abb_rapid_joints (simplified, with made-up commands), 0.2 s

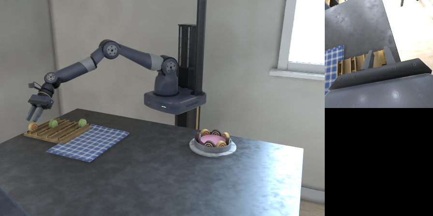R joints 21 76 34 47 41 112, 825 -185 828, 70 24 -67, 32 -95 0, 32. Torso joints 448. Base. Camera 1459 1218 1376, -71 -63 -33, -67 74 1
MoveAbsJ [21.4,75.9,33.7,47.0,40.6,111.6], v10, fine, tool0;
g_MoveTo 31.7;
Set_torso [447.9];
Set_base [0.0,0.0,0.0];

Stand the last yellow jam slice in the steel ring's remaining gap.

MoveAbsJ [21.3,76.3,33.8,47.1,39.9,111.7], v30, fine, tool0;
